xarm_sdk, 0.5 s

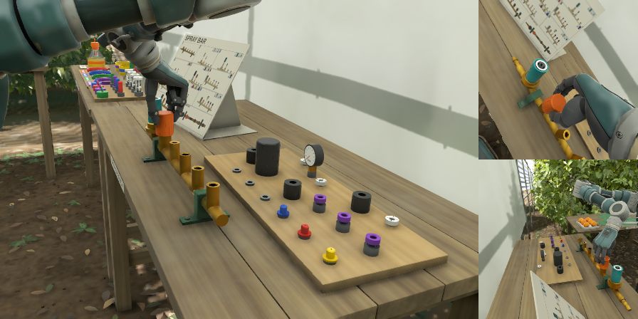R 421 89 120, -1 -1 -100, 91 41 -1, 33, tips 14 23 124, 24 71 125, 6 71 125, -10 40 62, -21 40 56. Base. Camera 94 -815 369, 48 81 -34, 87 -50 4
arm.set_servo_cartesian([421.4, 88.6, 120.4, -179.4, 0.1, 114.0])
arm.set_gripper_position(293)
arm.move_thumb(14.5, 22.9, 124.1)
arm.move_index(24.3, 71.1, 125.4)
arm.move_middle(6.2, 70.9, 125.2)
arm.move_ring(-9.7, 40.2, 61.5)
arm.move_little(-20.9, 39.8, 55.8)
base.move(0.0, 0.0, 0.0)

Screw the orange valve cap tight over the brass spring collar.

arm.set_servo_cartesian([423.7, 88.8, 122.0, -180.2, 0.7, 49.3])
arm.set_gripper_position(164)
arm.move_thumb(17.7, 43.0, 118.6)
arm.move_index(22.6, 58.9, 122.5)
arm.move_middle(5.8, 60.9, 122.2)
arm.move_ring(-9.6, 41.2, 57.4)
arm.move_little(-21.0, 40.4, 52.8)
